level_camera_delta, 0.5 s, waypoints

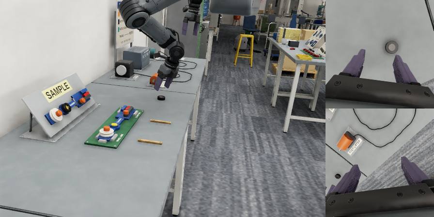R 179 202 1983, -9 100 0, 71 6 70, 94. L 22 422 1521, -28 92 26, 68 -1 74, 65. Base. Camera 508, 2 33 94, 100 -6 0

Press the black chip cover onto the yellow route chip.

R500500500500500500500 L508525541501512503500 B500500500
